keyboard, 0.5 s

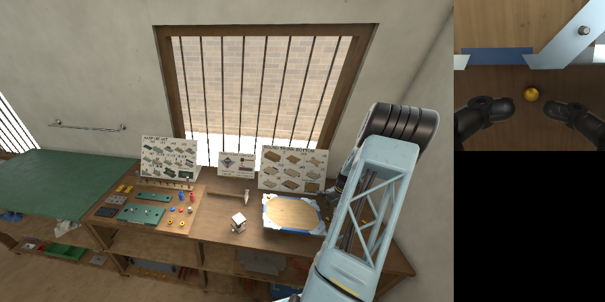R 560 812 605, -1 100 -1, 23 2 97, 32, tips 0 -29 158, 30 125 157, 0 26 160, -30 125 157. Base. Head -12 33. Camera 871, 0 55 83, 100 0 0

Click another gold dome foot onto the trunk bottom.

> a1 f7
